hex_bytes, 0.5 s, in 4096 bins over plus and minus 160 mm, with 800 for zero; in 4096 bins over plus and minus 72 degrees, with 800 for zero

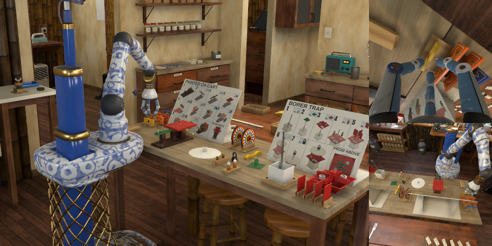R -195 675 2482, -1 100 -1, 71 1 70, 29, tips 0 -23 147, 19 11 147, -19 11 147. Base. Camera 751, 0 28 96, 100 -1 0

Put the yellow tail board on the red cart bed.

81A80A87B800800800CB0800800800800800800800800800800800800
